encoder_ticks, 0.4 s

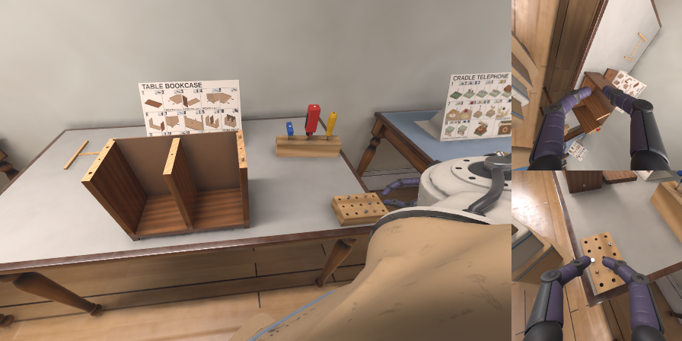R joints 69 127 -120 90 -12 58 129, 114 -583 126, 63 44 -64, 57 -82 0, 16, tips 0 -17 146, 0 16 146. L joints 99 74 -54 120 -84 16 -44, 406 327 359, 52 -42 -74, 82 0 57, 16, tips 0 16 146, 0 -16 146. Torso joints 494. Base. Head -40 44. Camera 81 -53 587, 55 -46 -69, -64 -77 0
2830,3499,682,3070,1911,2713,3512,16,0,-17,146,0,16,146,3175,2895,1428,3409,1093,2235,1543,16,0,16,146,0,-16,146,494,0,0,2048,1592,2548

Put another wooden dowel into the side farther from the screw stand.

2908,3450,587,3016,1925,2703,3490,16,0,-17,146,0,16,146,3175,2895,1428,3409,1093,2235,1543,16,0,16,146,0,-16,146,494,0,0,2048,1593,2548
